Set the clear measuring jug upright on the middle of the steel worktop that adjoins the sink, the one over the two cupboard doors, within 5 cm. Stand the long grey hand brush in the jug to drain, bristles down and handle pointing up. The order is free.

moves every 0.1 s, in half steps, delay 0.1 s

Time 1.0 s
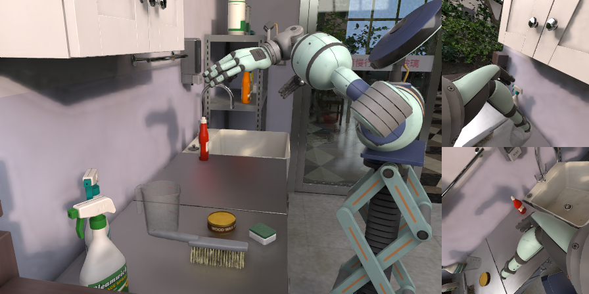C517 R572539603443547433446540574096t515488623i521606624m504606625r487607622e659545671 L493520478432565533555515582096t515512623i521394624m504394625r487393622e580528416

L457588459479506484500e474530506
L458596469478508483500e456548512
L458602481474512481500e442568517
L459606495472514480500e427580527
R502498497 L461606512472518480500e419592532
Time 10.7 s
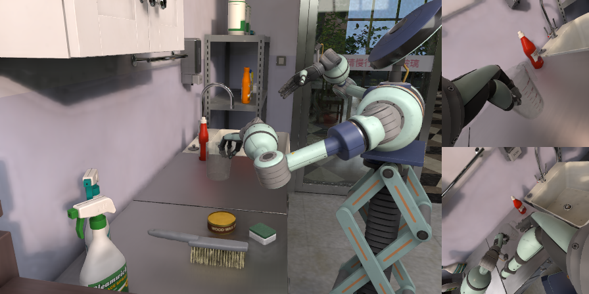C517 R572539602442547433446540574096t515488623i521606624m504606625r487607622e659545671 L508608590476595522570532436000t515462624i521449626m502449624r487444620e538581480

L504502498
Lm502511494
Lt502470486i498521490m498507497r500502499
L503500499t500489496i499507497m498502499r500501500
L503498499t500501500i500499500m499500500r500499500
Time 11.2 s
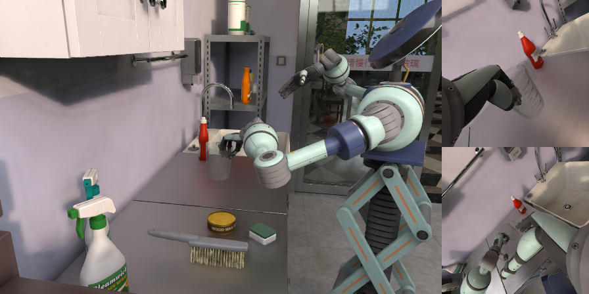C517 R572539602442547433446540574096t515488623i521606624m504606625r487607622e659545671 L508608590476595522570532436000t515462624i521449626m505449625r487443621e538581479

L503494499m500499500
L503492499r500499500
L503490499t500500499i500500499m500499499r500498500
L503488499t500502499i500498499m501497499r500496500
L503486499t499506500i500492499m500493500r500493500
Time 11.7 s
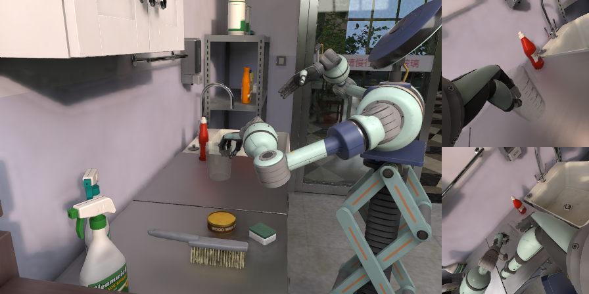C517 R572539602443547433446540574096t515488623i521606624m504606625r487607622e659545671 L508607590477595522570532436004t516465624i521446625m506446624r487441621e537581480

L503482499t499510500i500485499m499490501r500490501
L503468499t500512500m499488501r500488501
L503452499t500512500i500489500m499488500r500488501
L502430497t500510501i500491501m499488500r500488500
L500416491498502499500t500509501i500490501m499488500r500488500
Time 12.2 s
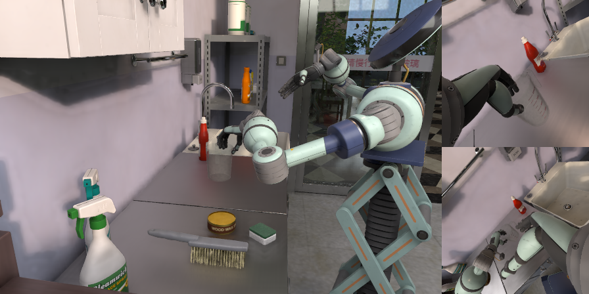C517 R572539602443547433446540574096t515488623i521606624m504606625r487607622e659545671 L508597590476595522570532436037t515481624i521429625m505429625r487424622e536576481

L492420466494508499500t500509500i500489500m500489500r500489500
L483438433490514501500t500508500i500491500m500491500r500491500
L476468406488518500500t500504500r500496500e507464423
L474494396487522499500r500499500
L474506393484522500500r500502500
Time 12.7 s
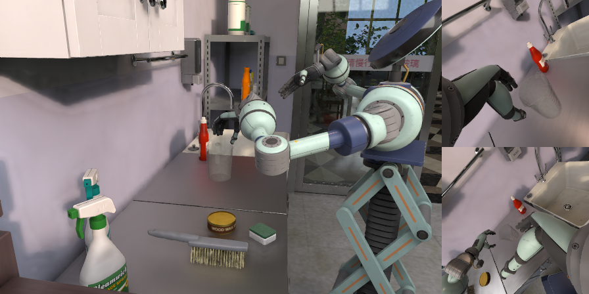C517 R572539602443547433446540574096t515488623i521606624m504606625r487607622e659545671 L503584572479596516560526425059t515491625i521417625m504417625r487412622e537566465

L475506394486522501500
L474508396487522499500r500503500
L474508393485522498500
L474508393484524500500
L474508393486524501500
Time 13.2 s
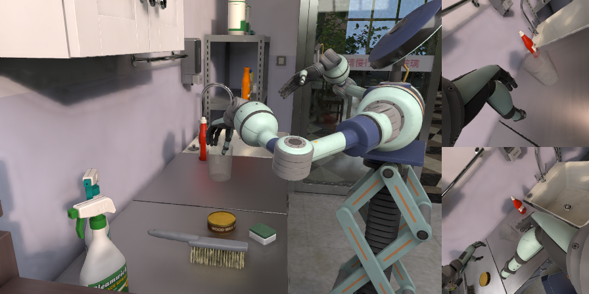C517 R572539602443547433446540574096t515488623i521606624m504606625r487607622e659545671 L495587544481598507543515411059t515490625i521416625m504417625r487415622e546560443

L475508394486522501500
L475508394484522500500
L475508394484522500500
L475510394484524500500
L475508394484524500500
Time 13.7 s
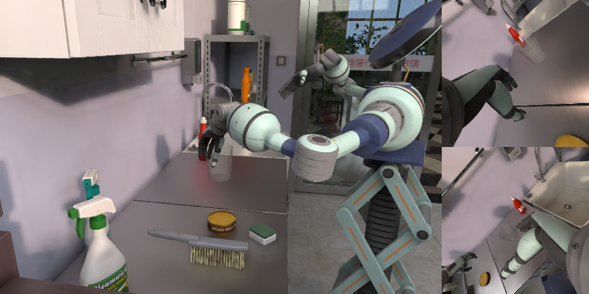C517 R572539602443547433446540574096t515488623i521606624m504606625r487607622e659545671 L488589516481598498523503403059t515490625i521416625m504417625r487415622e555556431

L475508394486522501500
L477510395486522501500
L477512395484522500500
L477514395484524500500
L477520395484524500500
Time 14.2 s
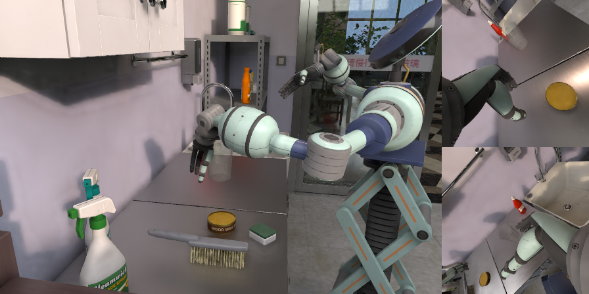C517 R572539602442547433446540574096t515488623i521606624m504606625r487607622e659545671 L480592488479597489503490401059t515490625i521416625m504417625r487415622e559554427

L476526397484522500500
L479530400486522501500e474510525
L481534408486520501500
L484534419487518502500
L488536440490514501500
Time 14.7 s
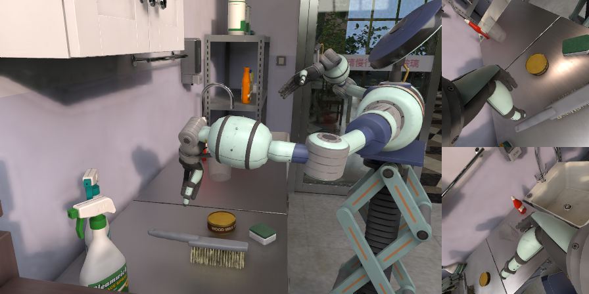C517 R572539602442547433446540574096t515488623i521606624m504606625r487607622e659545671 L473601463476595482484478404059t515490625i521416625m504417625r487415622e558555429

L494530458493508501500
L498516478496504500500
L502506492
hold
hold
hold
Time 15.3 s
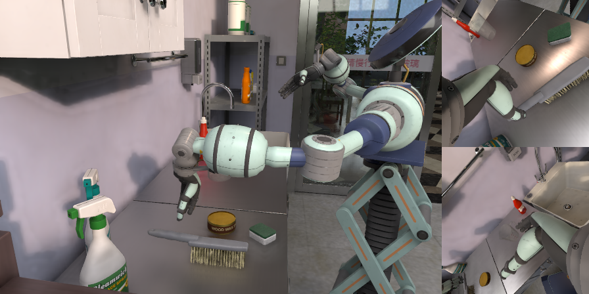C517 R572539602443547433446540574096t515488623i521606624m504606625r487607622e659545671 L472605458475595480480474406059t515490625i521416625m504417625r487415622e557556430

hold
hold
L504500500
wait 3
L502518497t500497500i500503500m500503500r500503500
L499536493t500496500i500505500m500505500r500505500
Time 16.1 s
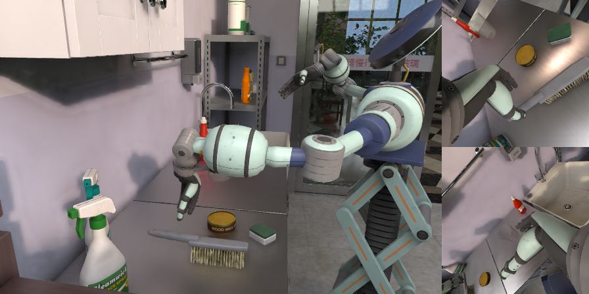C517 R572539602442547433446540574096t515488623i521606624m504606625r487607622e659545671 L472606458475595480480474405058t515490625i521417625m504417625r487416622e557556430

L498548492t500496500i500505500m500505500r500505500
L496548491501498503500t500496500i500505500m500505500r500505500
L496548491t500496500i500505500m500505500r500505500
L496546491t500496500i500505500m500505500r500505500
L496542491500500500500t500496500i500505500m500505500r500505500
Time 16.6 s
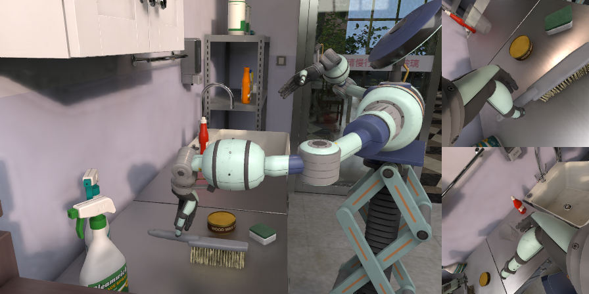C517 R572539602442547433446540574096t515488623i521606624m504606625r487607622e659545671 L469619455474595480481474405043t515484625i521425625m504425625r487424622e555560431

L497536494t500495500i500505500m500505500r500505500
L500522496t500495500i500505500m500505500r500505500
Lt500495500i500505500m500505500r500505500
Lt500495500i500505500m500505500r500505500
Lt500495500i500505500m500505500r500505500
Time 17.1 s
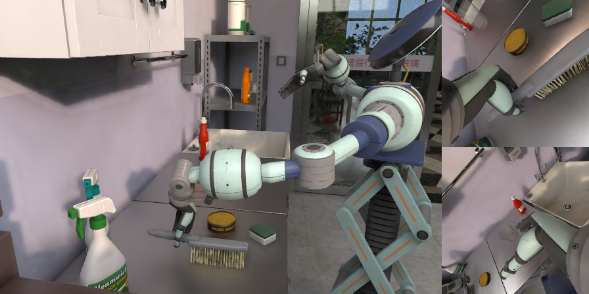C517 R572539602443547433446540574096t515488623i521606624m504606625r487607622e659545671 L468624455475595480481475405029t515477625i521433626m504433625r488432622e554562433

Lt500494500i500506500m500505500r500505500
Lt500494500i500506500m500505500r500505500
Lt500494500i500506500m500505500r500505500
Lt500497500i500506500m500505500r500505500
Lt500500499i500506500m500501500r500501500
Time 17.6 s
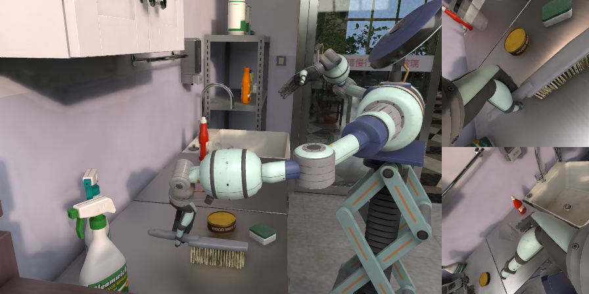C517 R572539602443547433446540574096t515488623i521606624m504606625r487607622e659545671 L468624455475595480481474405016t515472625i521441626m504440626r487439622e554562433

Lt501482495i500508497m500504498r500503499
Lt503465486i499516492m500508496r500505498
Lt505455477i498522488m500511494r501507498
Lt505458478r501507497
Li498523489m501510495r501508497
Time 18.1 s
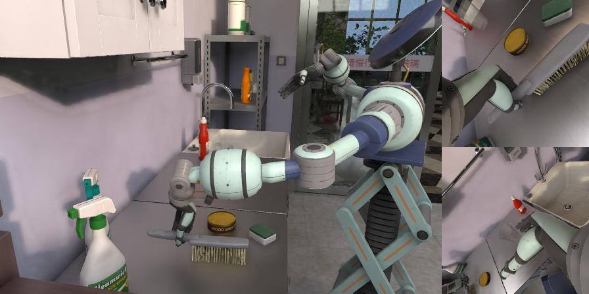C517 R572539602443547433446540574096t515488623i521606624m504606625r487607622e659545671 L468624455474595480481474405009t517467624i523443624m504443624r487440622e554562433

Lt503461480
Lr501508497
Lt502462480m500508496
hold
L505490499501500503500
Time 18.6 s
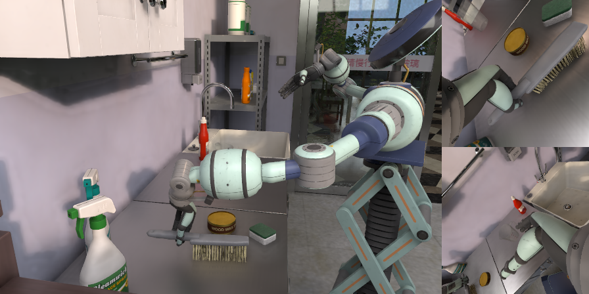C517 R572539602443547433446540574096t515488623i521606624m504606625r487607622e659545671 L468624455474595480481474405008t518466623i520443624m504444624r487441621e554562433

L509478500501500510500
L511462501502500517500
L515446506502502524500t501462480i500524489m501508497
L517430514504502530500
L521414524505502532500
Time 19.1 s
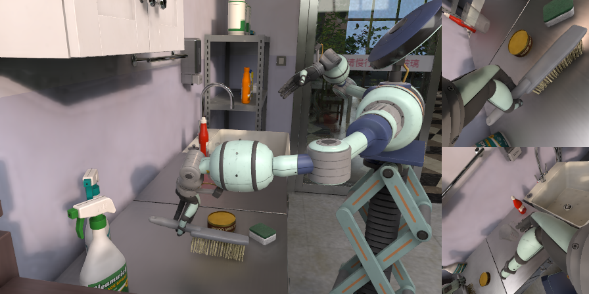C517 R572539602443547433446540574096t515488623i521606624m504606625r487607622e659545671 L470613457459589481484473405007t516465623i519442625m505445624r488441621e563554424

L523404532505502532500
L524402539505502532500
L524406546504502530500t508467483i500526488m499503498
L526412556504502530500
L522420566504504530500e495508501
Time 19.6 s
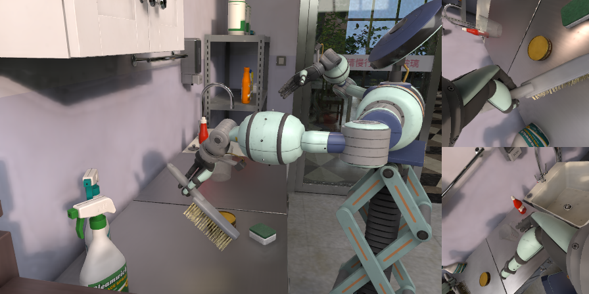C517 R572539602443547433446540574096t515488623i521606624m504606625r487607622e659545671 L474589469434574485491473404003t511462622i520442625m504447623r488443620e576542415

L522426575503504527500
L522434582504502525500t509467483
L520442585502502524500
L520448590502502524500
L520452594503502523500t510467483i499526487m501503499
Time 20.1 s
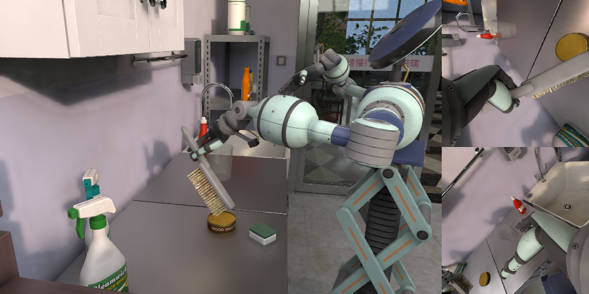C517 R572539602443547433446540574096t515488623i521606624m504606625r487607622e659545671 L479572491418556488496474404002t512462622i520442625m504447622r488443620e576543415

L520456594502502522500
L522456595502502522500
L522458595503500523500
L523458593503500523500
L524460594503502523500
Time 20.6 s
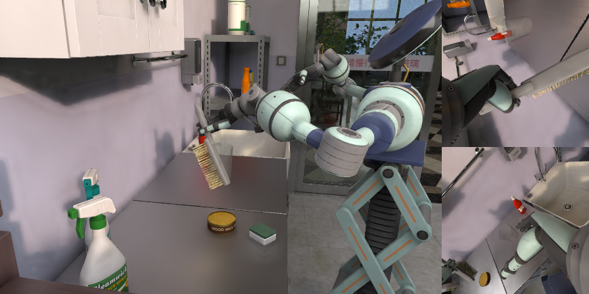C517 R572539602442547433446540574096t515488623i521606624m504606625r487607622e659545671 L484560517408539490500476403002t513462622i521443624m505447623r488443620e562552425

L523462596503502523500
L525464597501502523500e418544600
L527464598501502523500e422540608
L527464598502502524500e431536608
L529470599502502524500t509467483m500502499r500505498
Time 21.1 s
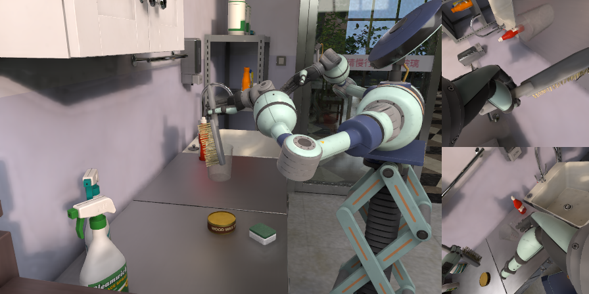C517 R572539602443547433446540574096t515488623i521606624m504606625r487607622e659545671 L490550543402519493503478402002t514462622i521443624m505447623r488443620e544561447

L529468599502502524500
L529470599502502524500
L529472599502502524500
L530478600502502524500
L529486602501502523500
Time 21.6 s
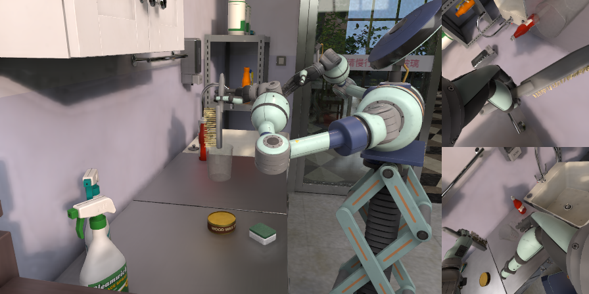C517 R572539602442547433446540574096t515488623i521606624m504606625r487607622e659545671 L496543570400497494506482402002t514462622i521443624m505447623r488444620e534567475

L528496601501502523500
L523504593502502522500e499520594
L519514580502502517500e505520576
L515518562501502514500e508520560
L514520545501502510500t509468483m499501500e509522544
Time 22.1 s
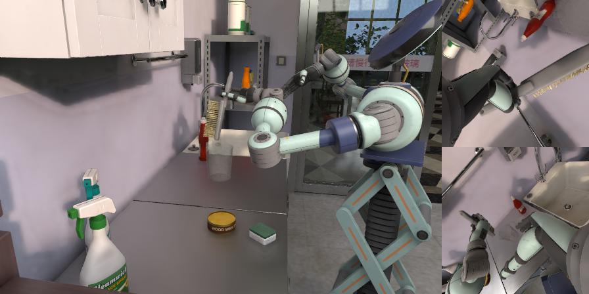C517 R572539603442547433446540574096t515488623i521606624m504606625r487607622e659545671 L501544593402480495508485402002t515462622i521443624m505447623r488444620e534572497

L508514526e506514529
L506504510501500503500
L503498499499500502500
hold
hold
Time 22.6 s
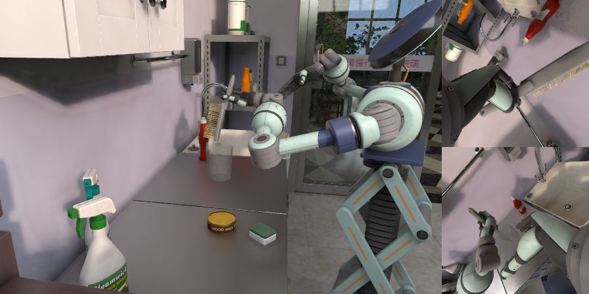C517 R572539602443547433446540574096t515488623i521606624m504606625r487607622e659545671 L502547597403478495508485401002t515462622i521443624m504447623r488444620e535573500

hold
hold
L504494498
hold
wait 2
L502502497508500493500
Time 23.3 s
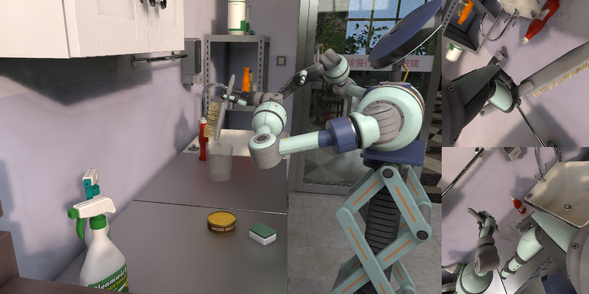C517 R572539602443547433446540574096t515488623i521606624m504606625r487607622e659545671 L502546597403478495508485401002t515462622i521443624m504447623r488444620e535573500

L499506493515498486500
L500510491520498481500
L501510489521500480500
L501510489520500481500t508469484i498526487r500505498
L500508491516498484500
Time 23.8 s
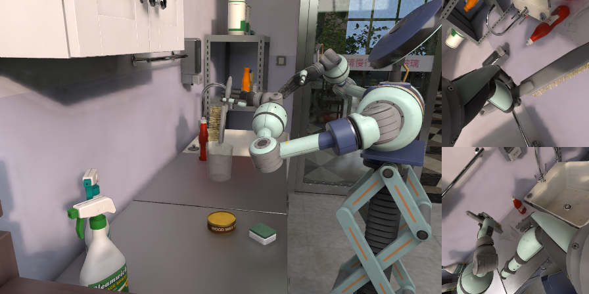C517 R572539603443547433446540574096t515488623i521606624m504606625r487607622e659545671 L501550595400495492508500400002t516462622i521443624m504447623r488444620e536578500

hold
hold
L504498498500500500500
hold
L504500498
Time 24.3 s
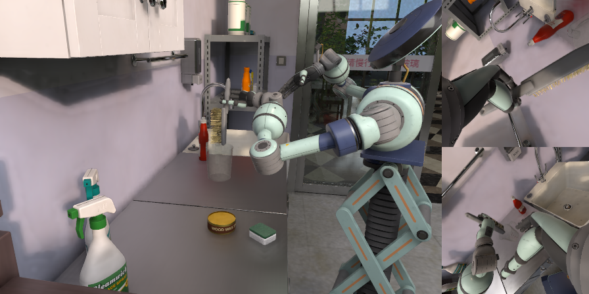C517 R572539603443547433446540574096t515488623i521606624m504606625r487607622e659545671 L501551594400499491509503400002t516462622i522443624m504447623r487444620e536579500

L503510499502500501500
L503522499503500499500
L503538499
L503552499
L503562499e511530493
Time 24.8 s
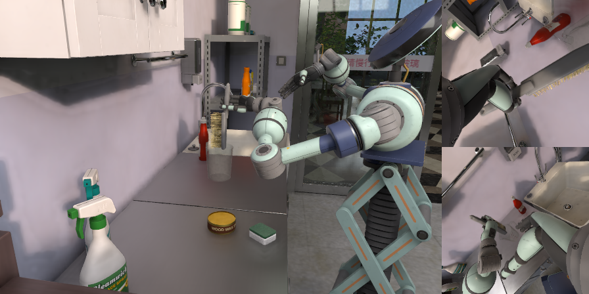C517 R572539603443547433446540574096t515488623i521606624m504606625r487607622e659545671 L501559594400500491509505400002t516462622i522443624m504447623r487444620e538584498

L504564498e512528491
L504566498
L504564498
L504566498t507469485i497527487m501501500
L503564499
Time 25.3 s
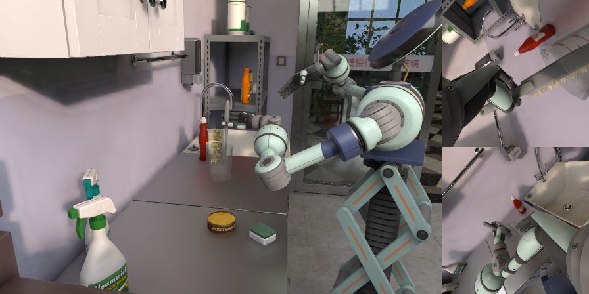C517 R572539602443547433446540574096t515488623i521606624m504606625r487607622e659545671 L501577594400500491509505400002t516462622i522443624m504447623r487444620e542592495

L503556499
L505544499
L504528498
L504516498
L503504499
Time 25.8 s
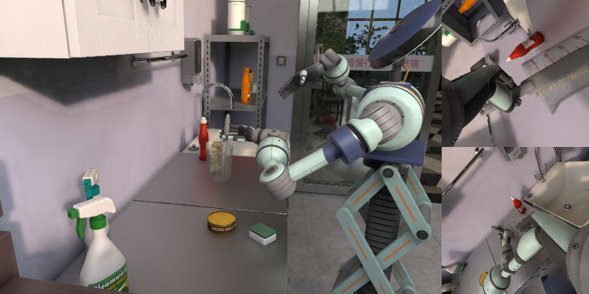C517 R572539603443547433446540574096t515488623i521606624m504606625r487607622e659545671 L501588594400500491509505401002t516462622i522443624m505447623r487445620e545597493

hold
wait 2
L504500498
L504504498
L503508499
R503500499 L504496498
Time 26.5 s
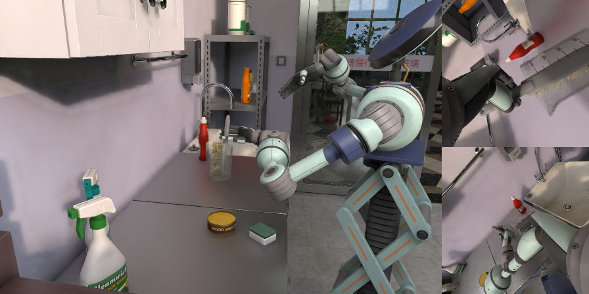C517 R572539602442547433446540574096t515488623i521606624m504606625r487607622e659545671 L501589594400500491509505401002t515462622i522443624m505447623r487445620e545598493

Li498527485r501506497
L501496498
hold
R505496496
hold
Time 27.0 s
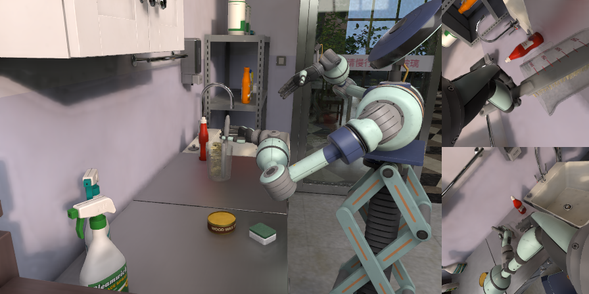C517 R572539603443547433446540574096t515488623i521606624m504606625r487607622e659545671 L501589594400500491509505400002t516462622i521444623m505447623r488445619e545598493

L504498500t504480492i499516493r500503499
L504498500t501497499i500503499r500501500
L507498499t500501500i500501500m500499500r500499500
L508494498i500501500
L508494498t500500499i500500499m500498500r500498500
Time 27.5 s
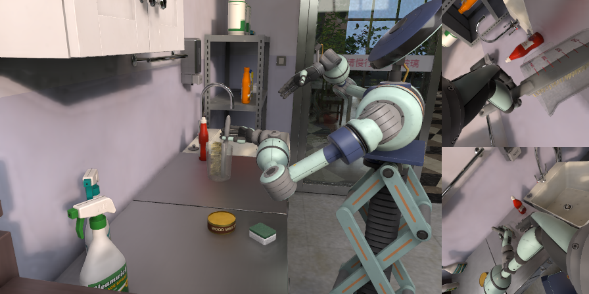C517 R572539603443547433446540574096t515488623i521606624m504606625r487607622e659545671 L501589594400500491509505401005t516465623i521442624m505447623r488445620e545598493

L507492499i500500499m500498500
L505492499t500503500i500497500m500495500r500496500
L505492499t499510501i500490501m500488501r500490501
L505492499t499513502i500486502m500485502r500488501
L507494499t499514502i500485502m500484502r500485501
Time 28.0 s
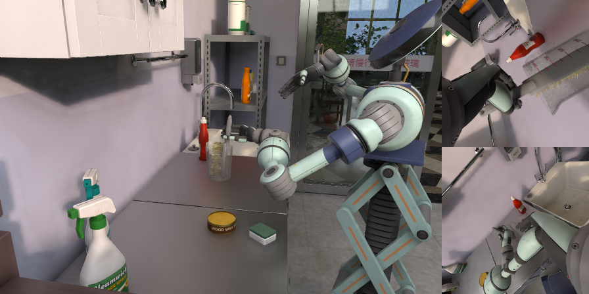C517 R572539603443547433446540574096t515488623i521606624m504606625r487607622e659545671 L502587594400500491509505401019t515471623i521436624m505438624r488437620e545598493

L516494500t500513501i500487501m499486501r500487501
L533494503t500512500i500488500m499487500r500486501
L551490504t500512500i500488500m500488500r500488500
L566486505t500512500i500488500m500489500r500488500
L575480506499500502500t500512500i500489500m500489500r500489500
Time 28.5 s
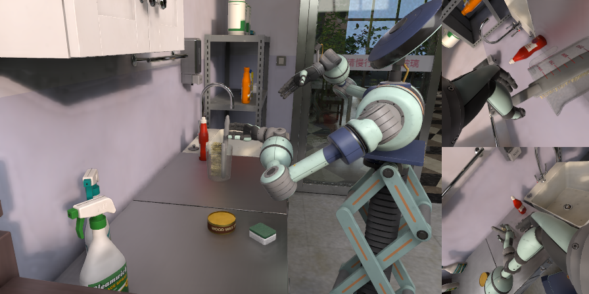C517 R572539603443547433446540574096t515488623i521606624m504606625r487607622e659545671 L510586595400500491509505400060t515490624i521415626m504416625r488416621e547600497

L577474507t500511500i500489500m500489500r500489500e506504538
L570472506t500511500i500489500m500489500r500489500
L557472505t500511500i500490499m500489500r500490500
L542480503t500509499i500493499m500490500r500492500
L522488501r500493500
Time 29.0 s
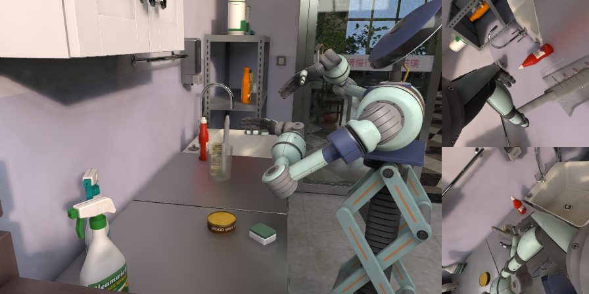C517 R572539603443547433446540574096t515488623i521606624m504606625r487607622e659545671 L527580597400500492508504400096t515508624i521396625m504398626r487398622e549601505

L508496498
hold
hold
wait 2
L502500501
hold
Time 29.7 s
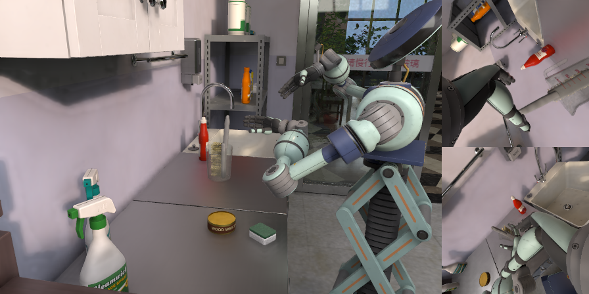C517 R572539603443547433446540574096t515488623i521606624m504606625r487607622e659545671 L528579597400500491509504400096t515512623i521396625m504394625r487393622e549601506

hold
hold
hold
hold
hold
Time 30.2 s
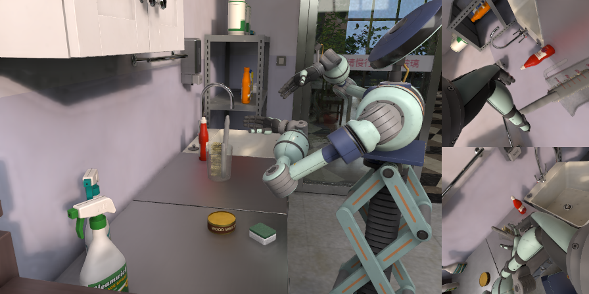C517 R572539603443547433446540574096t515488623i521606624m504606625r487607622e659545671 L528579597400500491509504400096t515512623i521396625m504394625r487393622e549601506

hold
hold
hold
hold
hold
